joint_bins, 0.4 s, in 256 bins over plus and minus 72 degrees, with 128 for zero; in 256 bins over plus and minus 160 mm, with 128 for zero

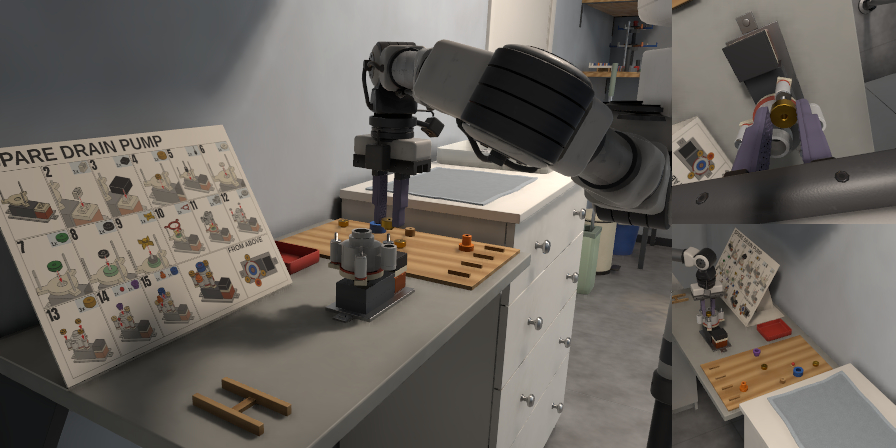R joints -67 107 71 130 65 93 -131, 579 -13 142, 1 0 -100, -90 43 0, 23. Torso joints 614. Base. Camera 419 858 363, 26 -93 -26, -96 -27 1

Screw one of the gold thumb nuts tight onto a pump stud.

128 127 130 129 130 127 128 35 128 128 128 128
